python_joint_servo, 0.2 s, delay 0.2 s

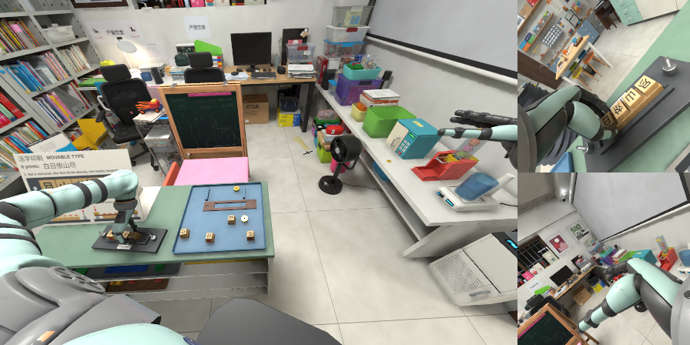R joints 34 56 0 129 63 -69 135, 511 -204 470, 51 85 -16, 86 -52 -3, 81, tips 13 -10 103, 18 89 104, 3 90 105. L joints 9 83 -36 77 134 -117 -134, 216 582 47, -1 -1 -100, 96 27 -1, 23, tips 12 -21 105, 18 -56 106, 3 -57 105. Torso joints 290. Base. Camera 112 31 641, 66 26 -70, 35 -94 -3
right.servo_j([0.599, 0.974, -0.004, 2.256, 1.094, -1.205, 2.354])
right.gripper.move(0.081)
right.move_thumb(0.013, -0.010, 0.103)
right.move_index(0.018, 0.089, 0.104)
right.move_middle(0.003, 0.090, 0.105)
left.servo_j([0.156, 1.450, -0.624, 1.345, 2.345, -2.040, -2.343])
left.gripper.move(0.023)
left.move_thumb(0.012, -0.021, 0.105)
left.move_index(0.018, -0.056, 0.106)
left.move_middle(0.003, -0.057, 0.105)
torso.move(0.290)
base.move(0.000, 0.000, 0.000)

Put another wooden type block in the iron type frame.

left.servo_j([0.156, 1.452, -0.623, 1.345, 2.346, -2.041, -2.344])
left.gripper.move(0.036)
left.move_thumb(0.012, -0.015, 0.105)
left.move_index(0.018, -0.064, 0.106)
left.move_middle(0.003, -0.063, 0.105)
